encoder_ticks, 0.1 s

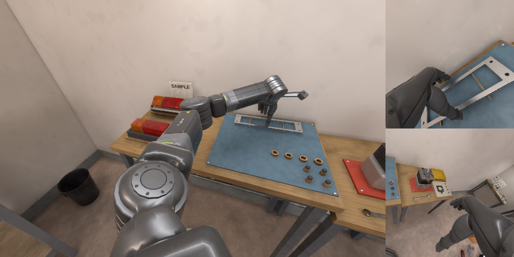R joints 122 26 -70 102 -95 107 -106, 433 -57 337, 0 0 -100, 100 0 0, 96, tips 15 -12 123, 21 106 124, 4 106 125, -13 107 122, -28 104 102. L joints 78 58 -67 66 48 -72 56, 601 555 37, 0 0 -100, -68 -74 0, 90, tips 15 7 124, 21 -96 127, 4 -100 125, -12 -100 121, -27 -97 106. Torso joints 247. Base. Head 69 36. Camera 66 84 484, 24 76 -61, 93 -36 -8
3439,2339,1246,3207,963,3264,843,96,15,-12,123,21,106,124,4,106,125,-13,107,122,-28,104,102,2937,2713,1290,2794,2597,1225,2685,90,15,7,124,21,-96,127,4,-100,125,-12,-100,121,-27,-97,106,247,0,0,2048,2831,2453

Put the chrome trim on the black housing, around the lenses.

3436,2340,1245,3209,962,3262,844,96,15,-12,123,21,106,124,4,106,125,-13,107,122,-28,104,102,2934,2714,1261,2789,2605,1250,2699,91,15,6,124,21,-100,125,4,-101,125,-12,-101,121,-28,-101,104,248,0,0,2048,2830,2453
